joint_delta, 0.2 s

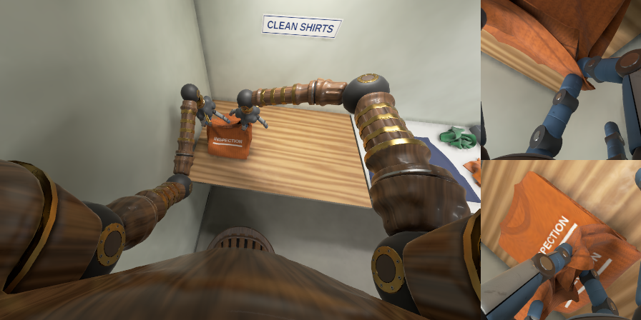R joints 15 85 -113 85 58 -64 -78, 804 18 1040, 43 -5 -90, -86 29 -43, 4, tips 0 9 174, 115 0 177, 0 32 176, -116 0 177. L joints 12 26 -11 93 12 -93 -16, 820 249 1041, 43 -12 -90, -85 28 -44, 0, tips 0 38 178, 115 0 177, 1 22 166, -116 0 177. Torso joints 543. Base. Head 5 60. Camera 106 6 1770, 49 4 -87, 9 -100 0

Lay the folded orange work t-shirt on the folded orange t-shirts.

R495489503470514512475496t500515489i500500500m500475486r500500500 L497513499468497509500500t500479489i501500499m499512490r500500501 B500500500
